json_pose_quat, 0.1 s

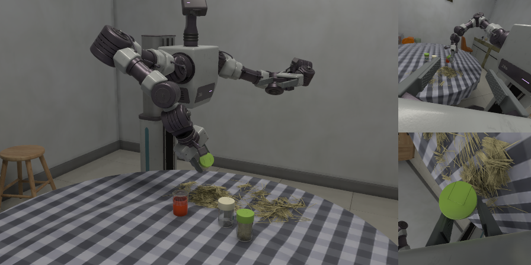R 316 -407 101, 18 56 -81, -31 -75 -58, 42. L 415 32 328, -39 -92 -7, -92 39 -3, 104. Camera 801 -1477 546, -41 87 -27, 90 43 2
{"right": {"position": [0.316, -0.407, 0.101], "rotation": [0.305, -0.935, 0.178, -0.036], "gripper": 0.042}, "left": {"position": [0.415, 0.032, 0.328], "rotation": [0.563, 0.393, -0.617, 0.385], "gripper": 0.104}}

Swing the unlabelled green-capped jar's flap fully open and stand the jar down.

{"right": {"position": [0.328, -0.390, 0.102], "rotation": [0.309, -0.944, 0.089, -0.071], "gripper": 0.033}, "left": {"rotation": [0.562, 0.393, -0.617, 0.386]}}
